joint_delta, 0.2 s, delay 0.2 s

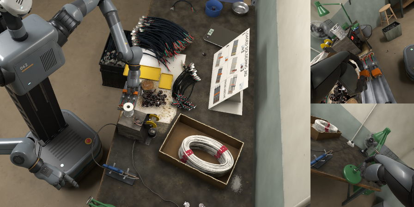R joints -6 64 -15 131 26 -49 41, 528 -266 955, 26 5 -96, 94 20 26, 0, tips 35 77 94, 30 110 120, 6 40 64, -13 37 60. L joints -40 80 0 125 90 -32 -43, 342 359 800, 0 0 -100, -64 76 0, 5, tips 17 -31 107, 25 -59 109, 6 -45 63, -13 -42 57. Torso joints 677. Base. Camera 1079 -409 2322, -32 44 -84, 76 64 4

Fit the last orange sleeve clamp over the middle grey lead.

R501500499499500500500500t500500500i500500499m500500500r500500500 L506455486473536511426495t503479490i498520486m500500501r500499500
